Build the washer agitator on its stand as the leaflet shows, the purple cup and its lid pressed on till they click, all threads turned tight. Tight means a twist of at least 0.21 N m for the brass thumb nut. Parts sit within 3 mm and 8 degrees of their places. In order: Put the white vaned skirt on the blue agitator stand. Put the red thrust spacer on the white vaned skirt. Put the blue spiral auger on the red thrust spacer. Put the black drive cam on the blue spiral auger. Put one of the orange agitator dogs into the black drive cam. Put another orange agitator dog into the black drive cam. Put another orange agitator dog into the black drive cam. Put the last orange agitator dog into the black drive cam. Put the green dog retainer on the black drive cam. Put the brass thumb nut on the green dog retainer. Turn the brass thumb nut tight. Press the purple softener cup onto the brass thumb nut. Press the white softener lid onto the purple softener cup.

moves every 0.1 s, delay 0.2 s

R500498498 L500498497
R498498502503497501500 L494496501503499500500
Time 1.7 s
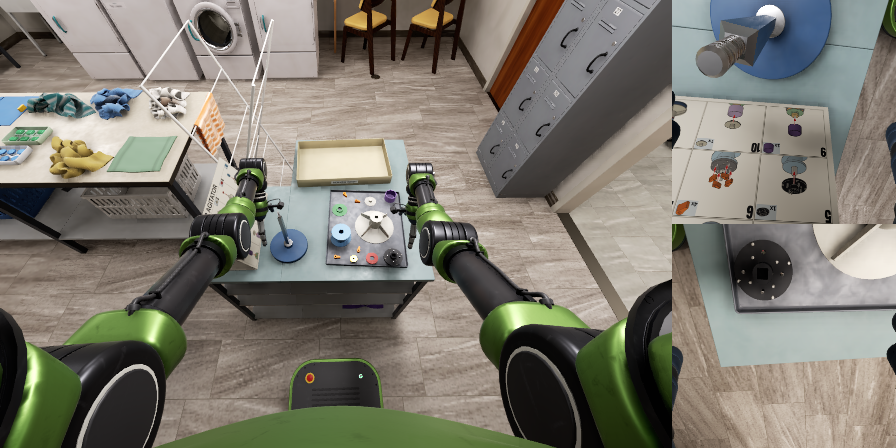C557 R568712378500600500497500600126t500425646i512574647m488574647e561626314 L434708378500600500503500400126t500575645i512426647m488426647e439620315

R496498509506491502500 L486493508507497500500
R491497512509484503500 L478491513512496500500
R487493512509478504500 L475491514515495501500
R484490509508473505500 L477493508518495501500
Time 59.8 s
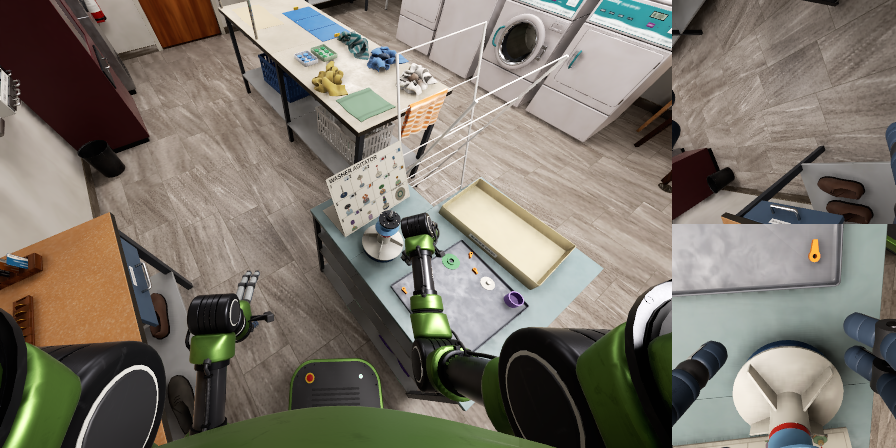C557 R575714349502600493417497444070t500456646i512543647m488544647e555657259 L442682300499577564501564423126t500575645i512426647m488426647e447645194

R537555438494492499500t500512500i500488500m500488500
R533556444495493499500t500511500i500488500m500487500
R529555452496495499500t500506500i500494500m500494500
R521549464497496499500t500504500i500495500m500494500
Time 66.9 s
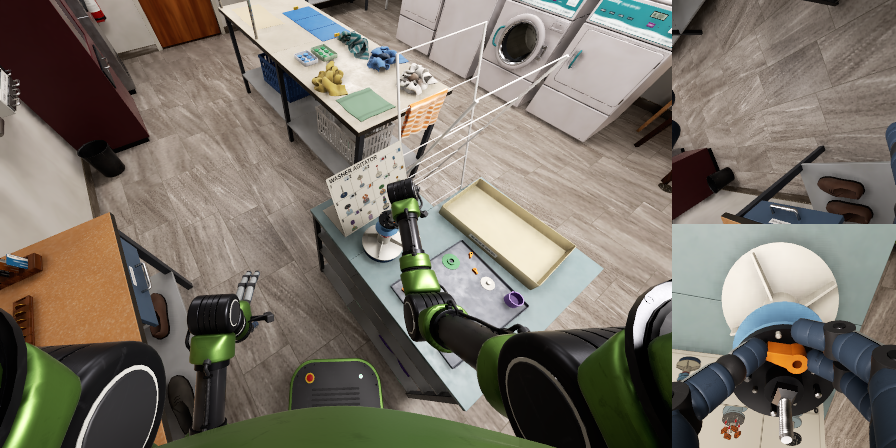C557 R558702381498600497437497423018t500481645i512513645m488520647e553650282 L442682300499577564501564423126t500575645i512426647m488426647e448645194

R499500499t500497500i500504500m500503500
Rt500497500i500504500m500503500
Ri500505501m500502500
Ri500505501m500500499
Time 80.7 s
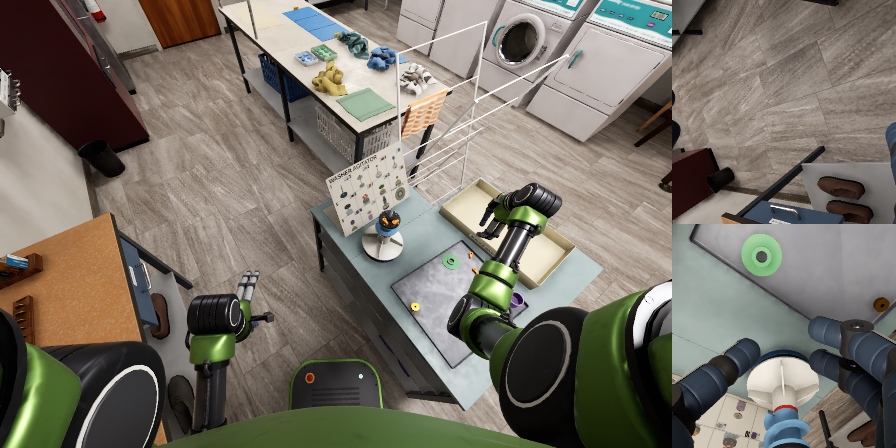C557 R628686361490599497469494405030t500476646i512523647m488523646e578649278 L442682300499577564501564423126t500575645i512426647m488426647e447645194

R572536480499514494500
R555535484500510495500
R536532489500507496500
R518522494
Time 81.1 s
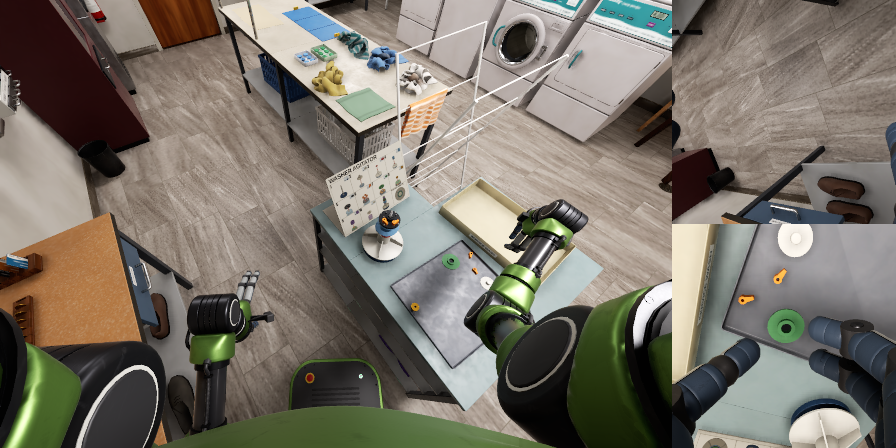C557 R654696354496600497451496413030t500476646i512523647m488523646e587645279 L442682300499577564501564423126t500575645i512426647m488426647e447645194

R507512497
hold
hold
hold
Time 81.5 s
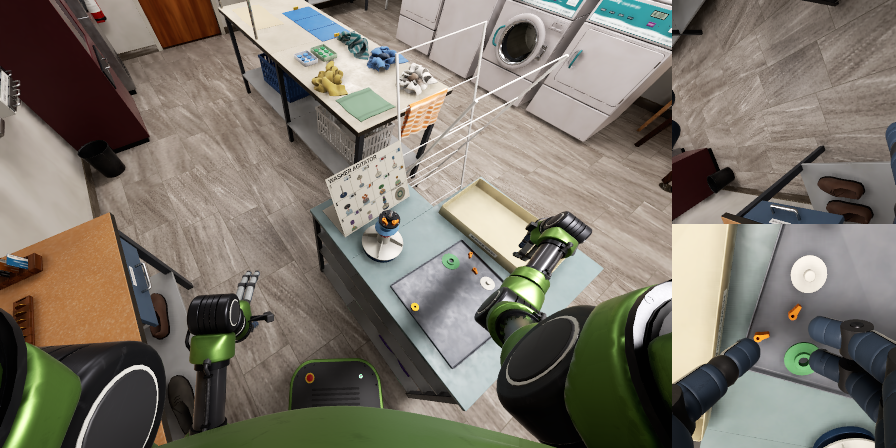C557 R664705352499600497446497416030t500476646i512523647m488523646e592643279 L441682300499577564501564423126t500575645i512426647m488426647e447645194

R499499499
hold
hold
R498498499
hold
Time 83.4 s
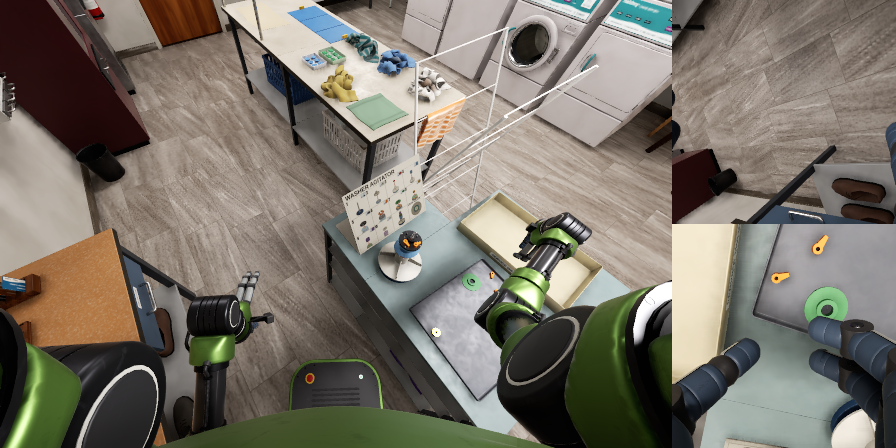C558 R665705349500600497446497416030t500476646i512523647m488523646e593643275 L443682298499577563502563423126t500575645i512426647m488426647e449644189

hold
hold
hold
hold
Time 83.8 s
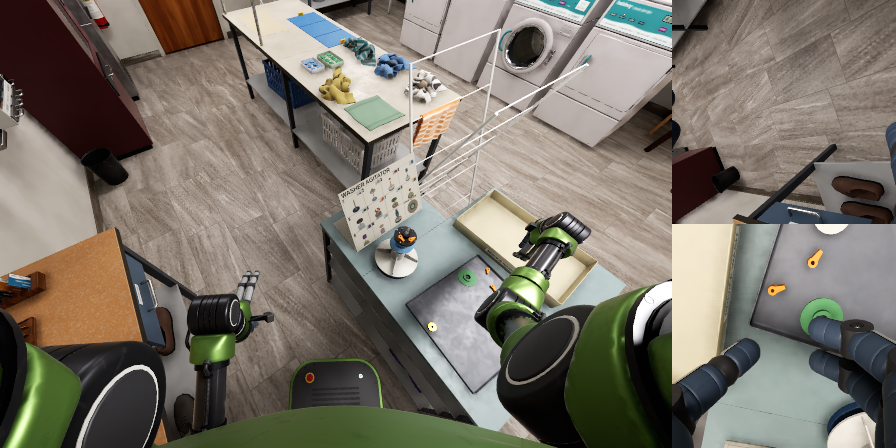C557 R663705353499600498446498416030t500476646i512523647m488523646e590643282 L441681301498577564501564423126t500575645i512426647m488426647e446645196

hold
hold
hold
hold
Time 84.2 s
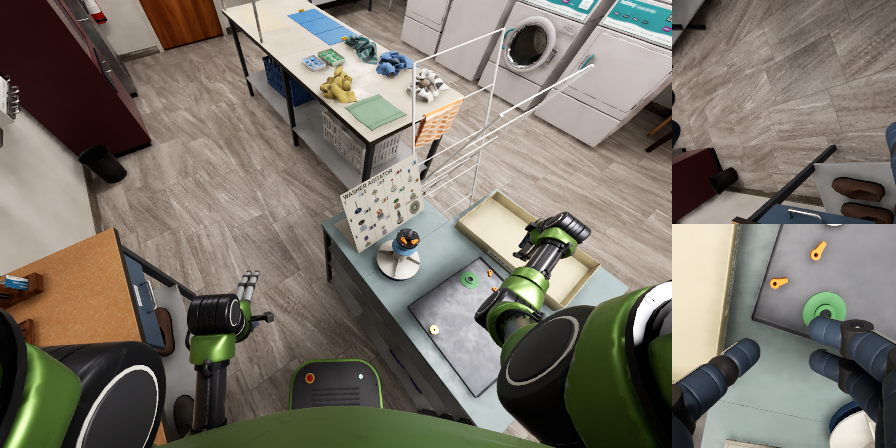C557 R664705352499600497446497416030t500476646i512523647m488523646e592643279 L442682300499577564501564423126t500575645i512426647m488426647e447645193

hold
hold
R498501499 L498502499
R499505498e500506500 L499506498e500506499
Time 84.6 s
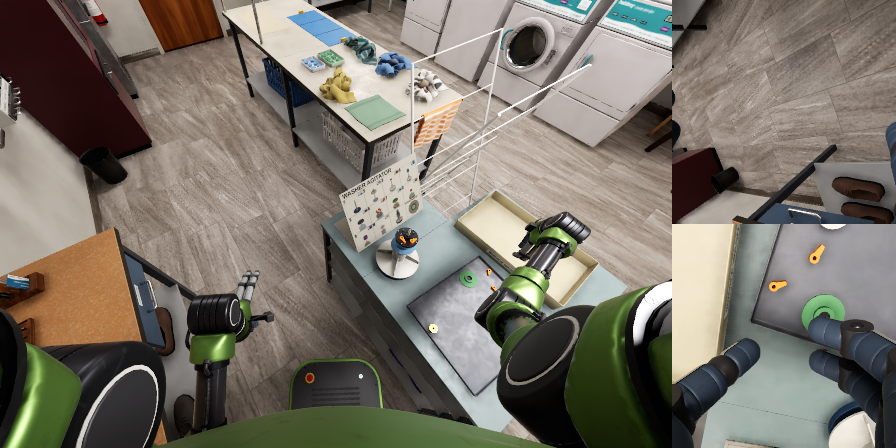C557 R663705352499600497446497416030t500476646i512523647m488523646e591643280 L441682300499577564501564423126t500575645i512426647m488426647e447645194

R500513497e500514500 L500513497e499514499
R500521498e500522500 L500522498e500523500
R499529499e500527500 L499530499e500527500
R499532500e500528501 L499534500e500528500
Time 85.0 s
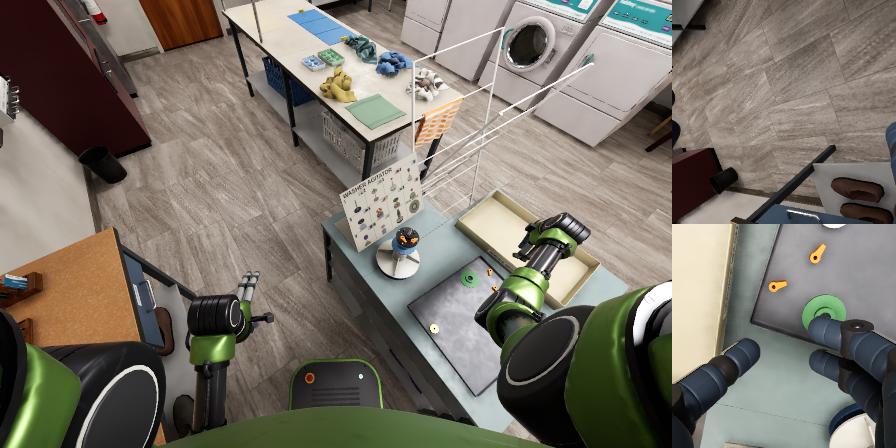C557 R664705352499600497446497416030t500476646i512523647m488523646e592642279 L442682300499577564501564423126t500575645i512426647m488426647e447644194

R499531500e500528500 L498533500e500528499
R499528500e500528500 L499530499e500528499
R499527499e500528500 L499528498e500528500
R499526498e500529500 L499527498e500528500
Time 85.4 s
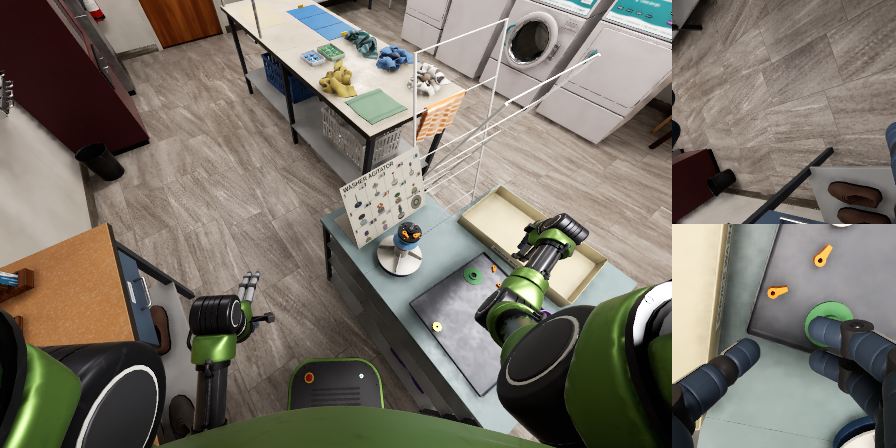C557 R664707352499600497446497416030t500476646i512523647m488523646e592642279 L442684300499577564501564423126t500575645i512426647m488426647e447644193

R499527498e500529500 L499528498e500528500
R499527499e500529500 L499528499e500529501
R499528499e500529500 L499529499e500529501
R499527500e500529500 L499528499e500529501
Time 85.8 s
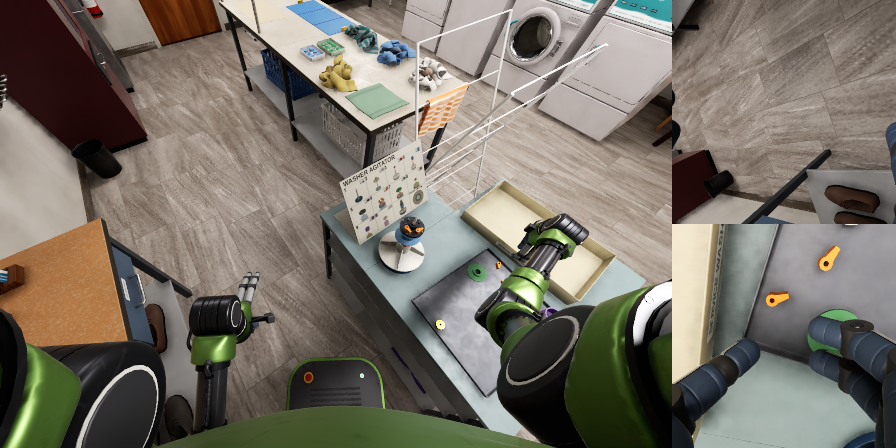C557 R664707352499600497446497416030t500476646i512523647m488523646e592642280 L442683300499577564501564423126t500575645i512426647m488426647e447644193

R499526499e500529500 L499527499e500529501
R499522499e500529500 L499523499e500530501
R499515499e500524500 L499517499e500525502
R499508499
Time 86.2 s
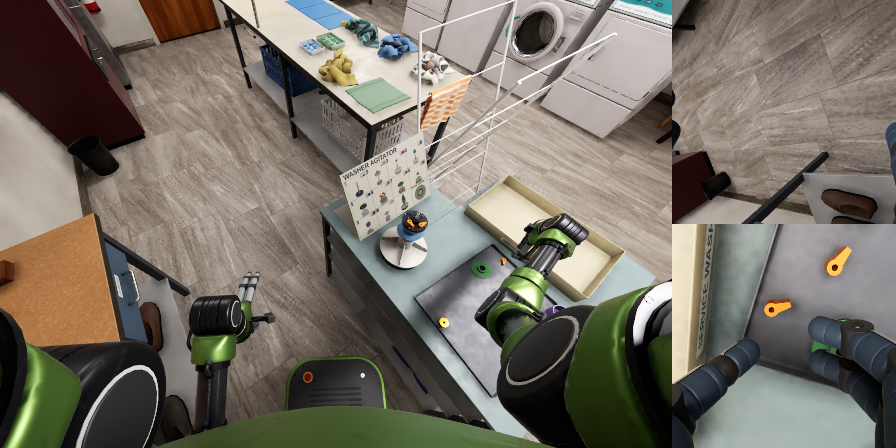C557 R664706352499600497446497416030t500476646i512523647m488523646e592642280 L442683300499577564501564423126t500575645i512426647m488426647e447644193

hold
hold
hold
R498508499500499500500
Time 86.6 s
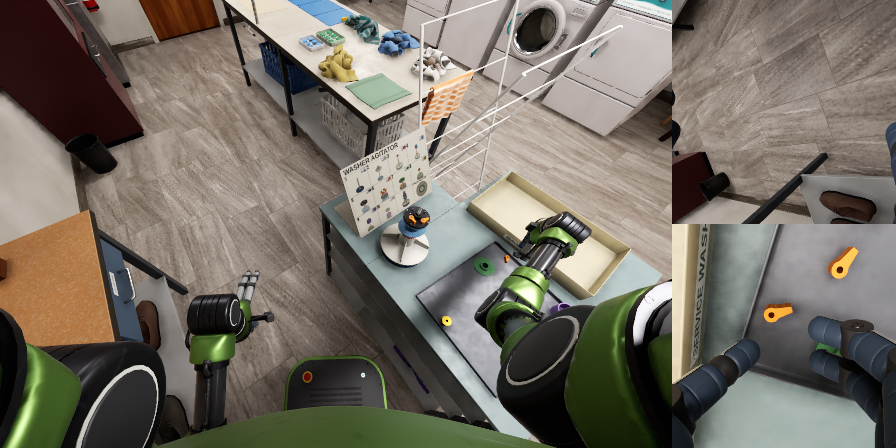C557 R664705352499600497446497416030t500476646i512523647m488523646e592643279 L442682300499577564501564423126t500575645i512426647m488426647e447645194

R497518500500498500500
R497526501500496500500
R497530502501496500500
R496531502501496500500
R495530501501497500500
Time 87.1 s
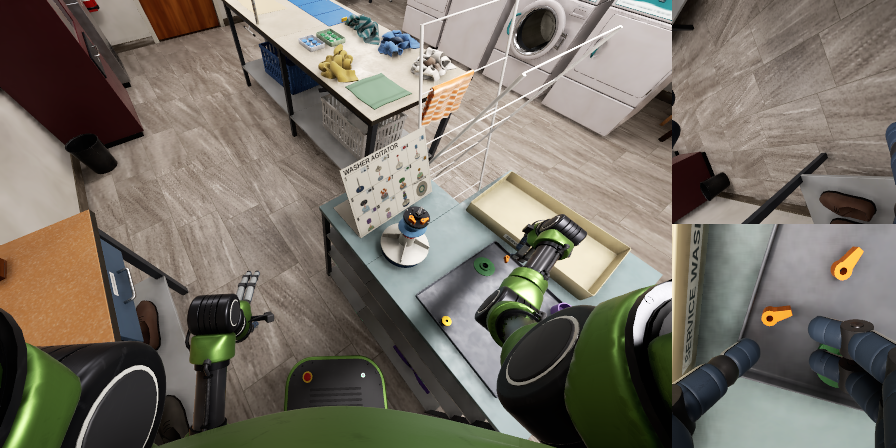C557 R663709352499600497447497415030t500476646i512523647m488523646e592643280 L442682300499577564501564423126t500575645i512426647m488426647e447645194

R495526501
R495522501500499499500
R496517500500499499500
R497513500
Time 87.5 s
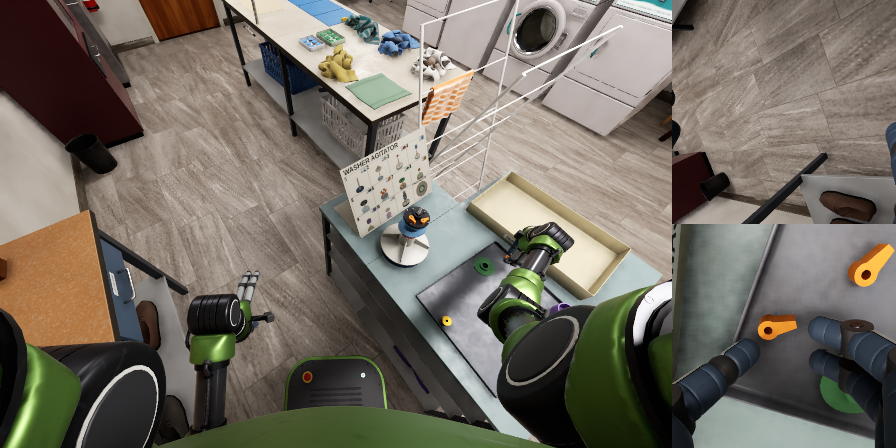C557 R662719353499600498451497413030t500476646i512523647m488523646e593641281 L442682300499577564501564423126t500575645i512426647m488426647e447645194

R499508499
hold
hold
Rt500504500i500496500m500496500
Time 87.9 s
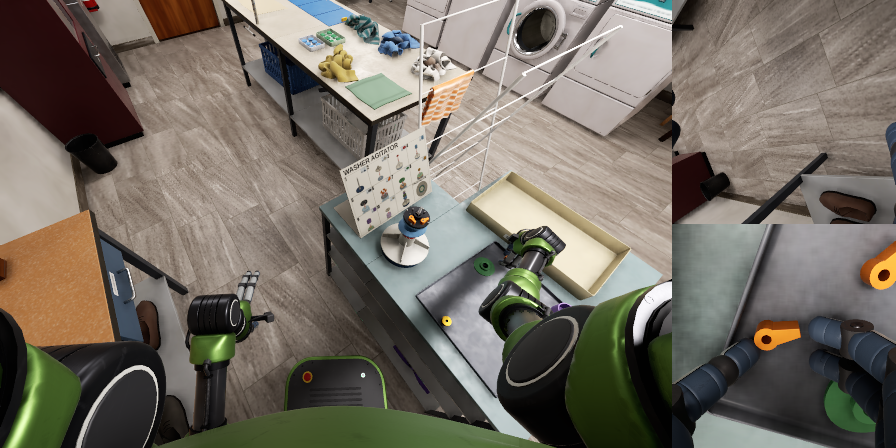C557 R661724353500600497451498413030t500476646i512523647m488523646e594640282 L442682300499577564501564423126t500575645i512426647m488426647e447645194

Rt500505500i500495500m500495500
Rt500505500i500495500
Rt500505500i500495500m500495500
Rt500501500i500499500m500499500
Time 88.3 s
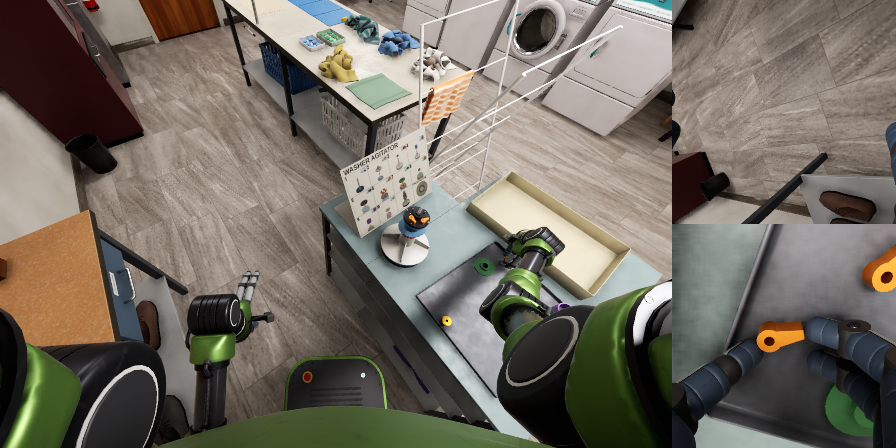C557 R662724353500600498451498413023t500480646i512521647m488520647e594640283 L442682300499577564501564423126t500575645i512426647m488426647e447645194

Rt500504498i500496498m500498499
Rt500505498i500495498m500498499
hold
Rt500505498i500493498m500498499
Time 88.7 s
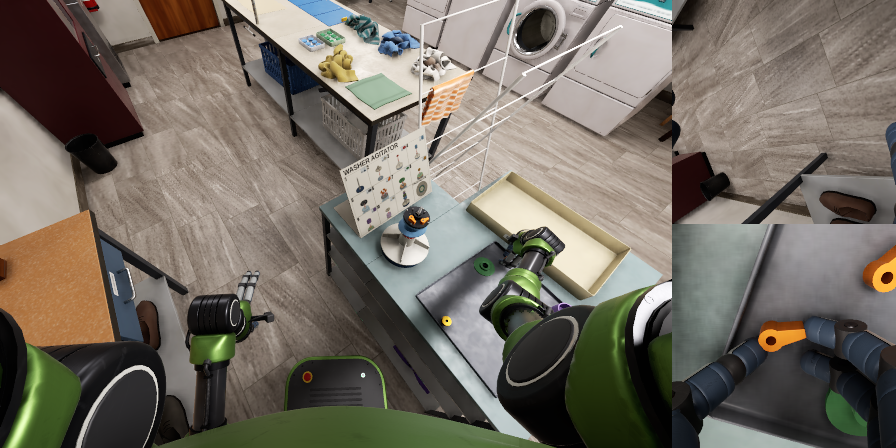C557 R662724353500600498451498413021t500481646i512520647m488517646e594640283 L442682300499577564501564423126t500575645i512426647m488426647e447645194

hold
Rt500505499
hold
hold
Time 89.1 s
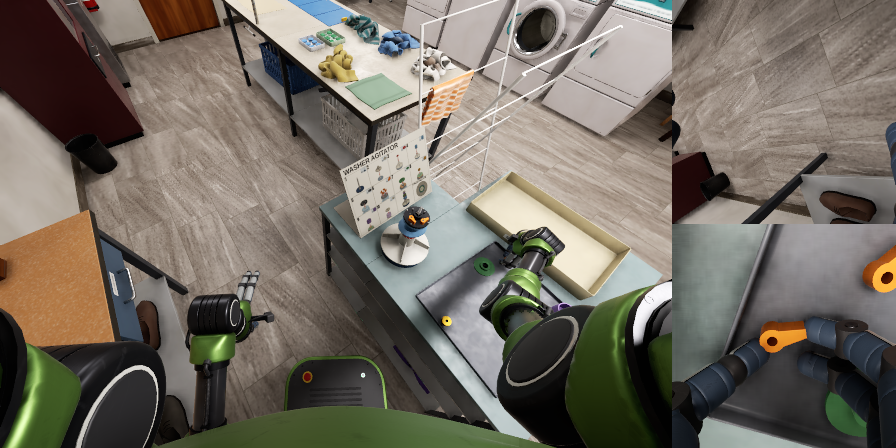C557 R662724353500600498451498413018t500482645i512520647m488515645e594640283 L442682300499577564501564423126t500575645i512426647m488426647e447645194

R497488499500496500500
R494478500500491500500
R486466501500480500500
R477460503500468500500
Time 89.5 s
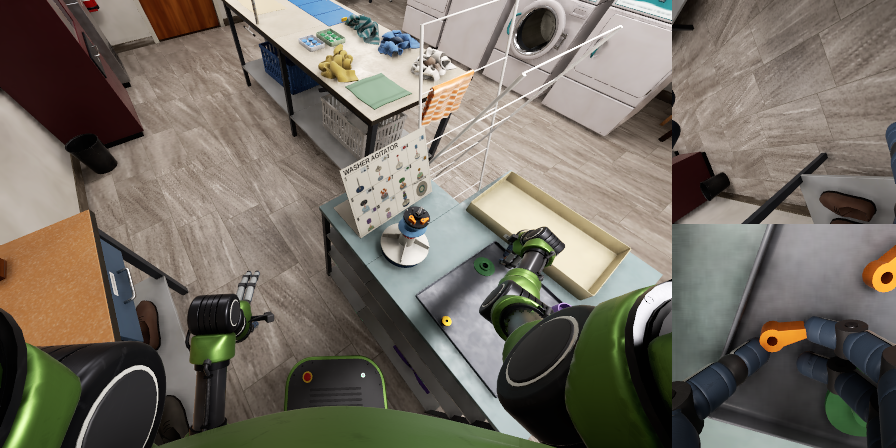C557 R661724353500600497452498412018t500482645i512520647m488515645e594640282 L442682300499577564501564423126t500575645i512426647m488426647e447645194

R469456505500456500500
R464455506500448500500
R462456507500444500500
R462458507500442501500
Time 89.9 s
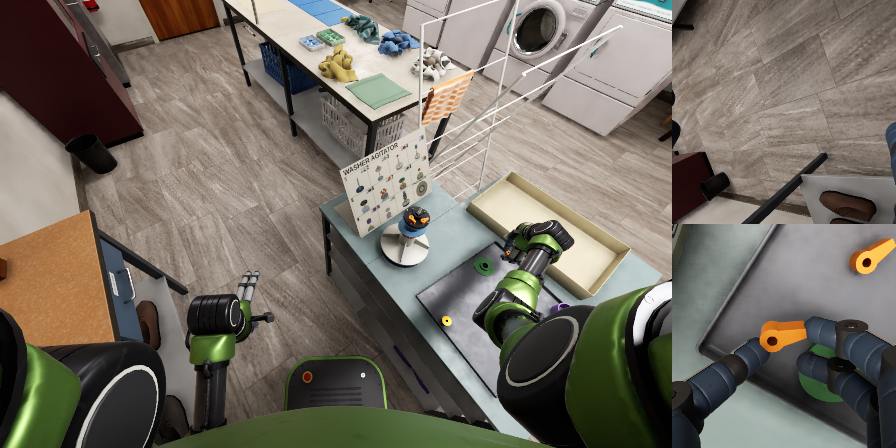C557 R656713354501600497478497402018t500482645i512520647m488515645e590644279 L442682300499577564501564423126t500575645i512426647m488426647e447645194

R463461507500441501500
R464463507500441501500
R464464506500441501500
R465465506501441500500
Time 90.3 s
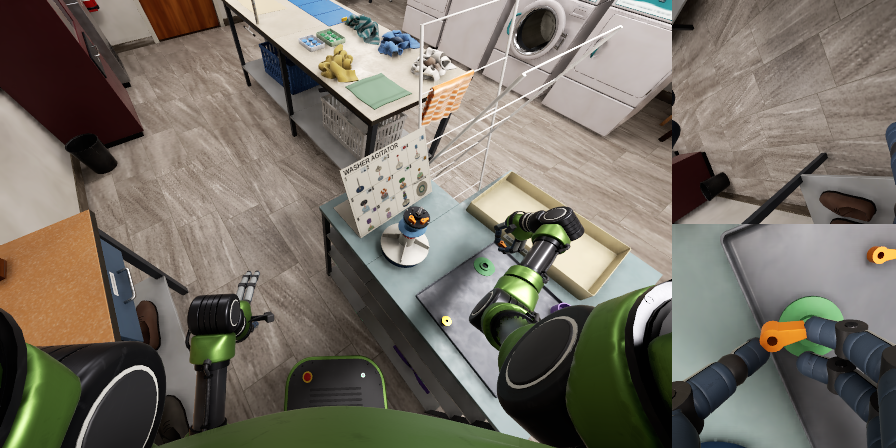C557 R645700356503600498538497408018t500482645i512520647m488515645e589644280 L442682300499577564501564423126t500575645i512426647m488426647e447645194

R463465505507445493500
R462465505514450486500
R459466503521455479500
R460468502524458474500
